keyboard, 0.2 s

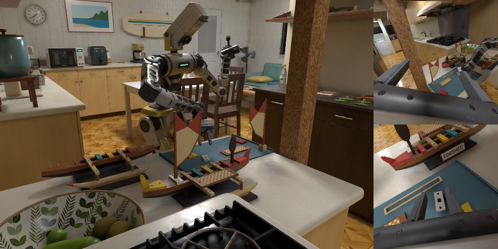R 84 443 1166, 15 57 -80, -98 0 -19, 38. L 282 65 1700, 0 7 -100, -92 38 3, 110. Base. Camera 1276, 0 29 96, 100 0 0

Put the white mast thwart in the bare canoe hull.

R> f15
